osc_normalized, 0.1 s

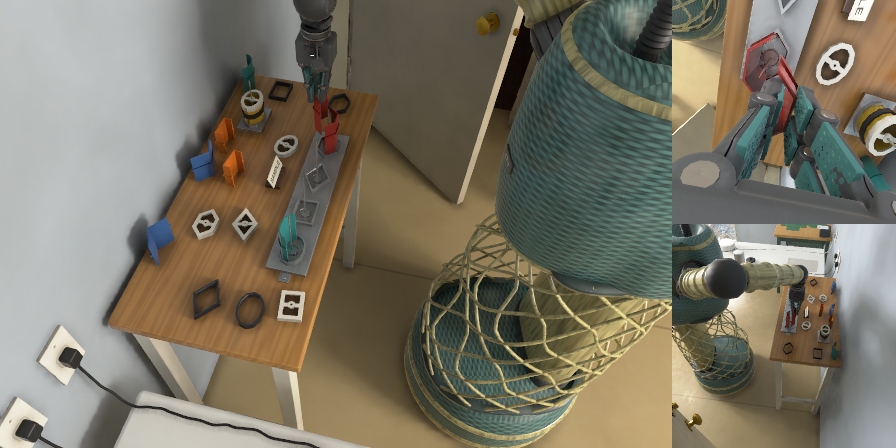R 583 -257 1009, -1 0 -100, 98 -22 -1, 12. Base. Camera 539 725 1811, 0 -60 -80, -100 -1 1

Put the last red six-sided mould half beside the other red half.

[-0.006, 0.030, -0.014, 0.000, 0.000, 0.000, 0.87, 0.000, 0.000, 0.000]
